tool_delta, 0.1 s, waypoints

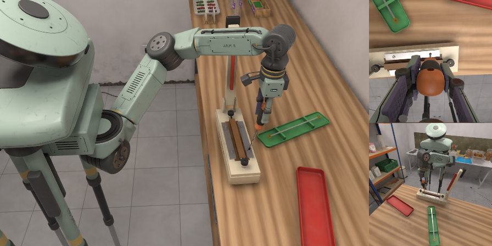R 237 657 750, -1 100 -1, 0 -1 -100, 31. Base. Camera 889, -1 68 73, 100 1 0

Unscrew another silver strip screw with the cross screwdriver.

R497487502502501444491 B500500500
